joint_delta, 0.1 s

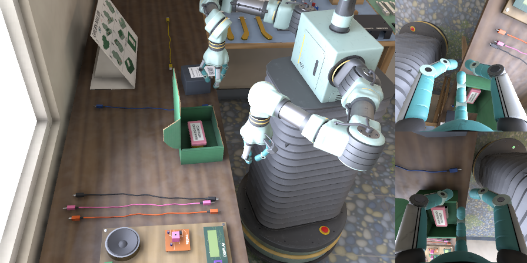R joints 95 35 -84 120 -122 117 80, 411 -133 950, 0 0 -100, -83 56 0, 36, tips 0 -25 146, 23 13 147, -23 13 146. L joints 113 60 -104 121 -112 109 64, 406 294 970, 0 0 -100, 76 64 0, 17, tips 0 17 147, 14 -8 147, -14 -8 146. Torso joints 305. Base. Camera 798 1087 1892, -19 -70 -69, -97 23 3

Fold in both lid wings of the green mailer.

R498507499499500497493499t500500500i499500500m500500500 L499491501497501501505501t500500500i500501500m500500500 B494543470
